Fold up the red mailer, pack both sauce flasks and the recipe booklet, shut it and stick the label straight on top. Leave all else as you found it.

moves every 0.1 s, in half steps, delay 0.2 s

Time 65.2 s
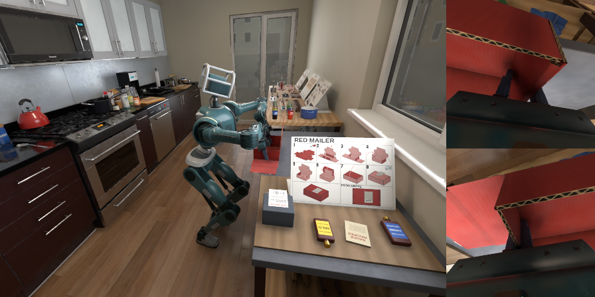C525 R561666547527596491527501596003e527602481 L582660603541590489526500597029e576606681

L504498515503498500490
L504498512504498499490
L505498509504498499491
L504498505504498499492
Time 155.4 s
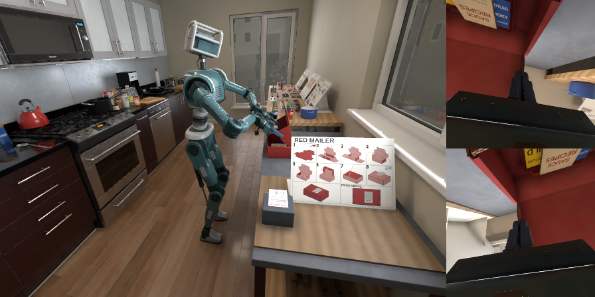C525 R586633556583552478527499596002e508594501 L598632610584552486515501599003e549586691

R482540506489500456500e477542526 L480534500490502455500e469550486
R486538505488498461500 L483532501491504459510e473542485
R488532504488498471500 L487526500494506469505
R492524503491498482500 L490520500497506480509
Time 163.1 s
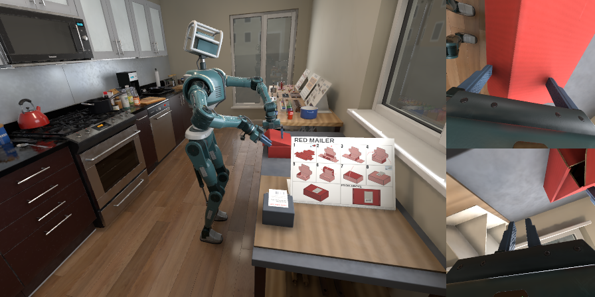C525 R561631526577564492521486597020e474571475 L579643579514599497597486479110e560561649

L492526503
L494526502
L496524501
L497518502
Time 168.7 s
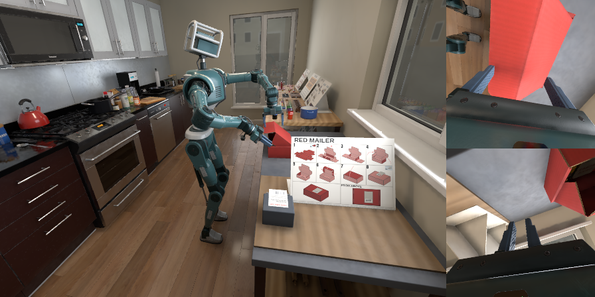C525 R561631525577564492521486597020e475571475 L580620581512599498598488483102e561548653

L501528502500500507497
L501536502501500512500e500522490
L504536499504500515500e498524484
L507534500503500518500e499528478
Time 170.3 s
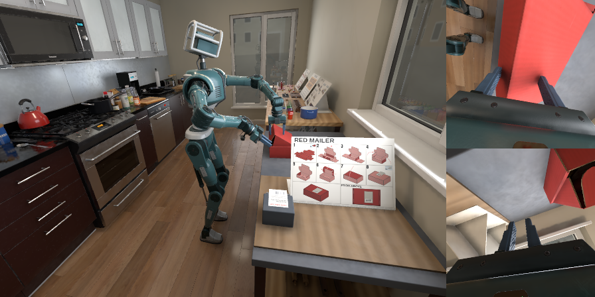C525 R561631525577564492521486597020e475570475 L586636580506600499598493483075e560558647

hold
hold
hold
R534506502506492508496
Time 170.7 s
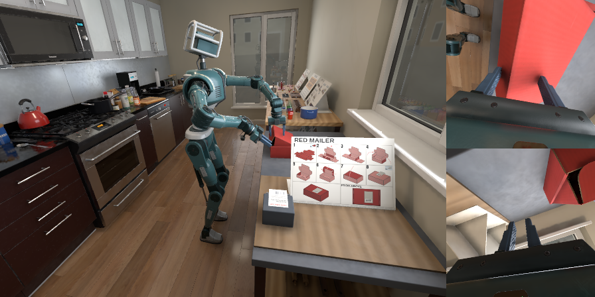C525 R561631525577564492521486597020e475570475 L586637580508600499598491483075e560558647

R569510505512484516500
R588508506515480519494
R582506505516480521494
R582506505517480519496
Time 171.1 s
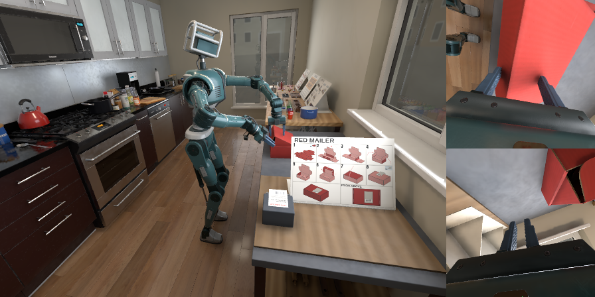C525 R568632526573568499517483597016e479570476 L586637580508600499598492483075e560558647

R579508507516480518500
R577512514516480518500
R573514519515480516497
R566518527514480512500
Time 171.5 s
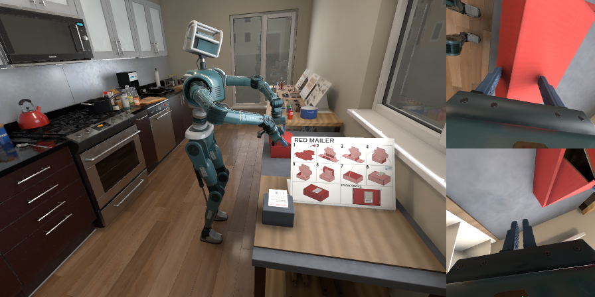C525 R586634527561577518505473596010e492568479 L586637580508600499598492483075e560558647

R557524534512480509497
R553528543512478509500
R553530545513478507500
R549532548512480506500
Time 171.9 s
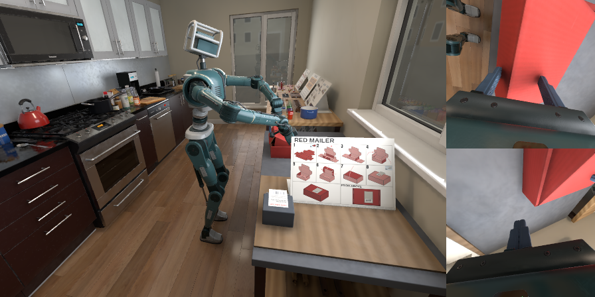C525 R600638533550580535494463593000e507570488 L586637580508600499598492483075e560558647

R545532549511480504500
R536528550510484503500
R524526547510488503500
R514524547508490501500
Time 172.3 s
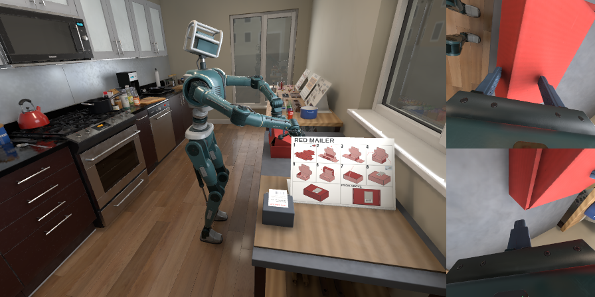C525 R611644543539577550481454587000e519579503 L586637580508600499598492483075e560558647

R509522548507490500500
R507520548504490499500
R503520543504492499500e514504535
R495514529e505504509
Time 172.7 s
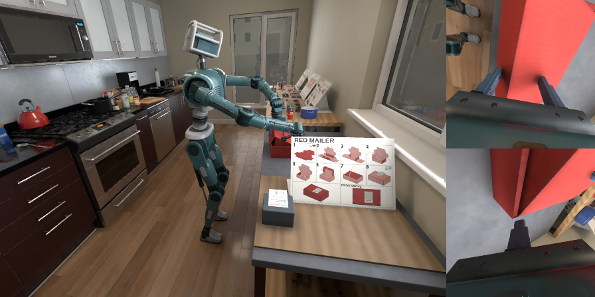C525 R614649554534574558474448581000e525584516 L586637580508600499598492483074e560558647

R491508515 L503502500500500500504
R492506506 L504498499501500504500
L506494498502500509500
L507490500500500510500
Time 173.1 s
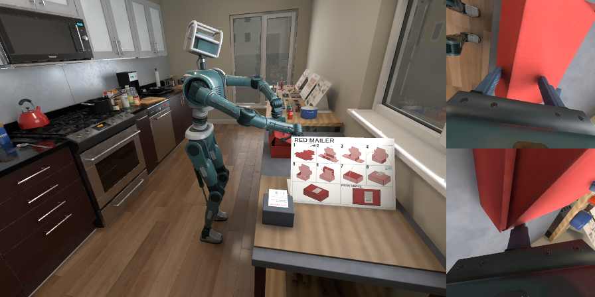C525 R614651560532573561471446579000e527586519 L586637580508600499598492483079e560559647

L509492498500500510500
L509494498500500507500
L509496498501500504495
L509498498
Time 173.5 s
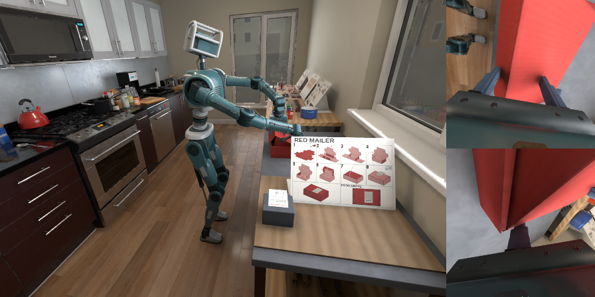C525 R614651560533572561472446579000e526586519 L587636580501600500599499483079e560560646

L509500498500500500495
L509504498
L509504498
hold
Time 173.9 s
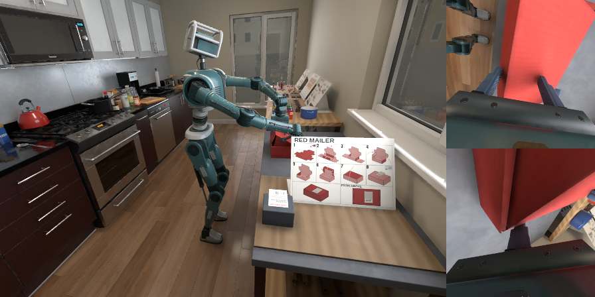C525 R614651560533572561472446579000e526586519 L589635580498600500599502483073e559560644

hold
hold
L506504498500500500496
L507504500500500500494
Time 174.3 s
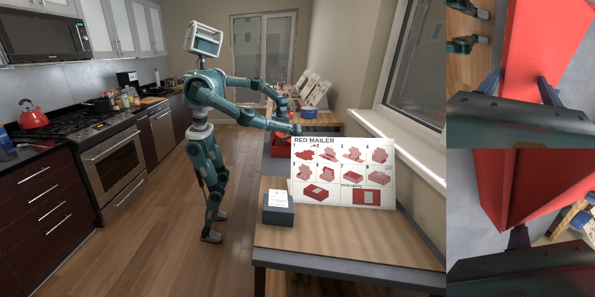C525 R614651560533572561472446579000e526586519 L589635580498600500599502483072e559561644

L506506498500500503500
L507506500501500504500
hold
L504506499
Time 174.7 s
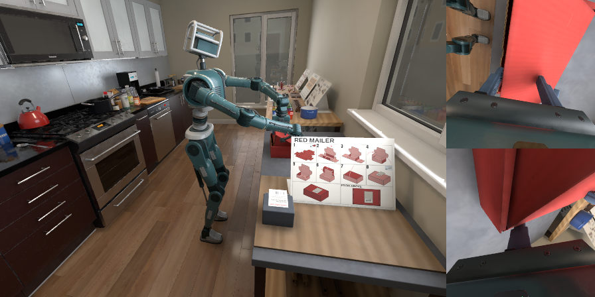C525 R614651560533572561472446579000e527586519 L590635579497600500599503483067e559561643

hold
hold
hold
L500512500499500496500
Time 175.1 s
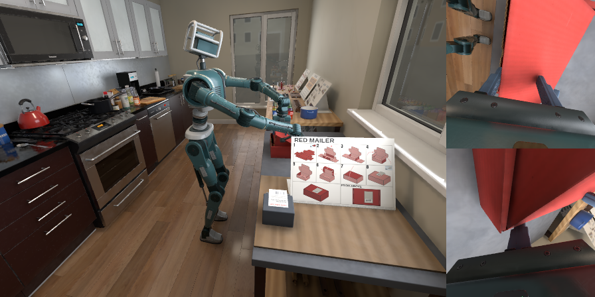C525 R614651560533572561472446579000e526586519 L590635579496600501598504483067e559562642

L497518500497500490503
L496522501497500487500
L496522501497500487503
L496524501499500488500
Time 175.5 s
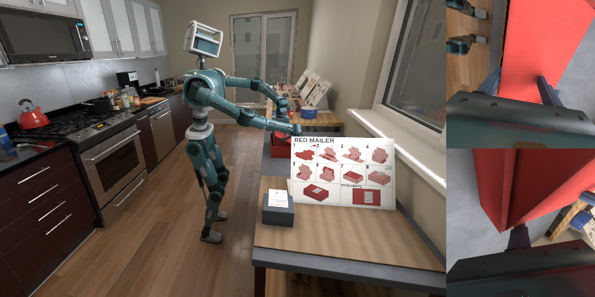C525 R614651560533572561472446579000e526586519 L590637579501600500599499483071e559562644

L496522501497500487513
L491518502497500490500
L487512503498500494517
L481510502499500496500
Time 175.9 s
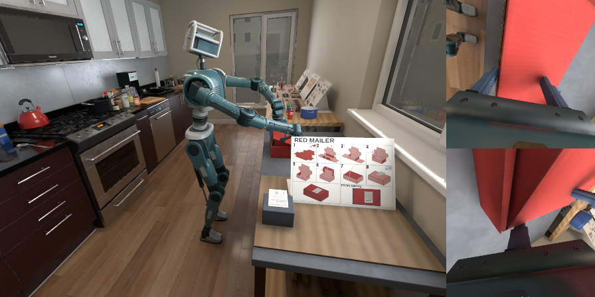C525 R614652561532572561472446579000e526586519 L589641580511599498598489483088e560562646

L484512502499500498513
L484518502500500500500
L484522502
L486526501e498506494
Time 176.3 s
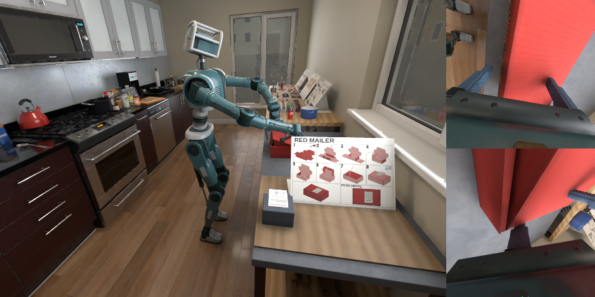C525 R614652561532573561471446579000e526586519 L586643580515599497598485484110e560561648

L490524500
L493524500
L496524501
L496516501
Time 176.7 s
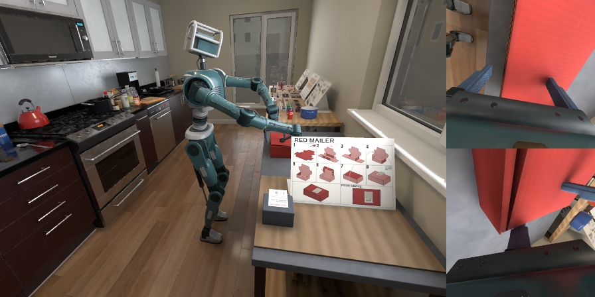C525 R613652561532573561471446579000e526586519 L584647581515599498598485484110e560562647

hold
hold
R502484483 L496492501501502504494
R504466466498504501500 L496474501
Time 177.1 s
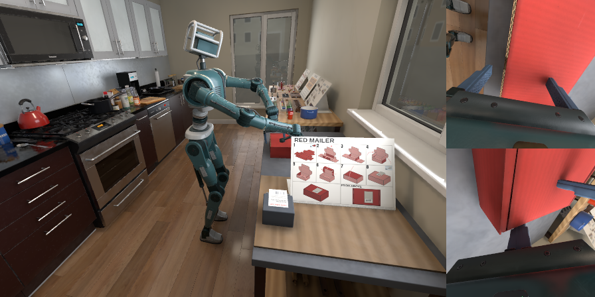C525 R613652561532573561471446579000e526586519 L584649581516599497597484484110e559564647

R498450448493512498500 L500458500500500503494
R485444441489520496500 L500456500500498500494
R471446436488524494500 L498460501500498500494
R461454436486522498510e452442418 L499462506500496500494
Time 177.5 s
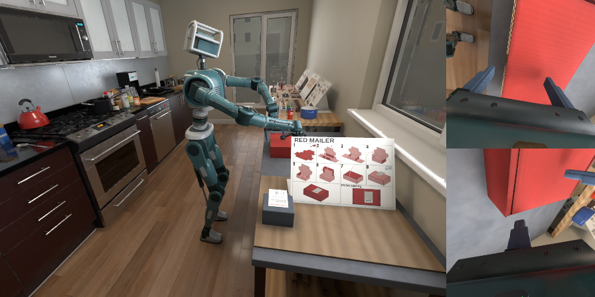C525 R613645553536575556476449583000e524582512 L584643581514599497598486483098e560561648

R440472435480518503507e451436427 L495462526497484500494
R420488435474514505506 L489462549494470499494e508464557
R406500434469510509500 L482466572492454499494
R403504433467510510504 L477468588490444500494
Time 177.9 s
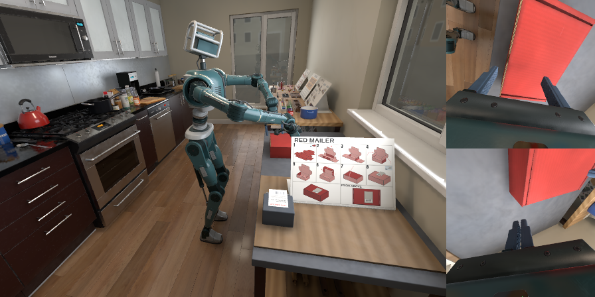C525 R602637539544581539489462592004e514570494 L583635584515599497599485492086e561556653

R400508433467510510500 L476472597488438501494e493468602
R399508431467510510504 L476470600488438501494
R399506428466510511500 L474470598490438500494
R404504428466510511504 L476470597490438500494
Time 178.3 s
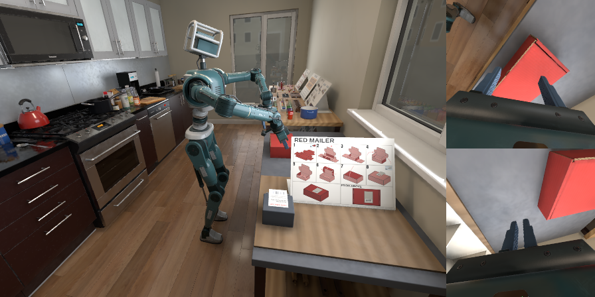C525 R581638524541590515498484599015e501561482 L577628603516599495593486534074e561549672

R412506422466510511500 L476472600489436499494
R425506416466510511503 L476472600489436499494e453486597
R444504412469510512500 L476472600490438500495
R463502412472508509503 L477470598490438500500
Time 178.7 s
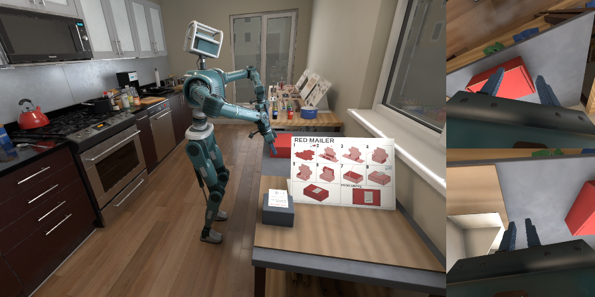C525 R561638508534593489506509599023e487558476 L571622624519598494568491573062e554545694

R476502410472508509500 L476472600490438500500
R485500405473508508503 L477472591490442500500
R493500402473508508500e496494498 L485482559494464499500
R496500400473508508503e506494501
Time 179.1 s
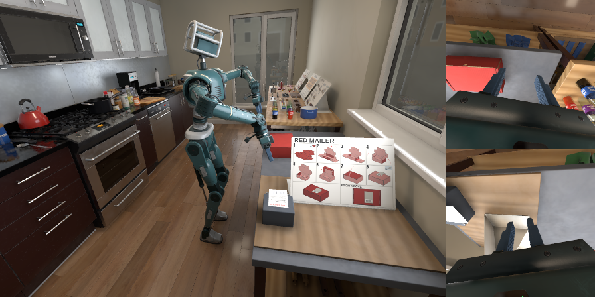C525 R554638489527591468510531595029e480558474 L565616645522598495529498596060e540544715

R500500399473508508500 L503502500501498502500e502494499
R499500400473510508503
R496498400470510508500 L500500500
R494496401472508506503
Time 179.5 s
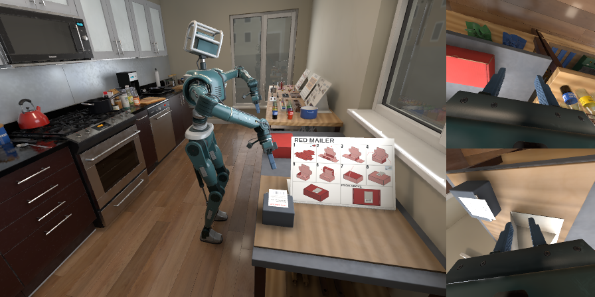C525 R553639467520584450513549586035e480557474 L564614649522597496518500598060e533545722

R496496402473508508500
R498498408475508507500
R500498444484504505500
R499498483
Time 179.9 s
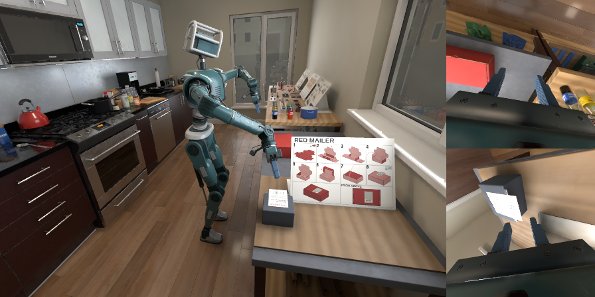C525 R552638446511573432515566574038e483558475 L564614650522597496518500598060e533545722

hold
R500500500
R500504500
R492518496
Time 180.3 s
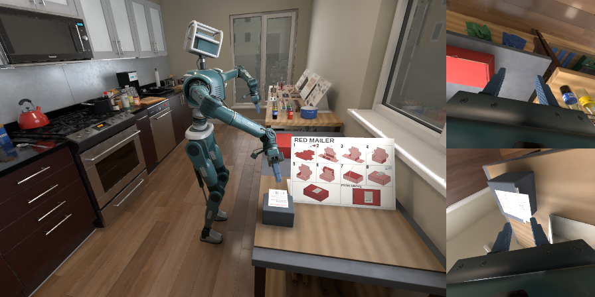C525 R552638442509570429514570570038e484559475 L564614650522597496518500598060e533545722

R484532492500502500500
R485536487e507508502
R493532485e511506504
R498526481
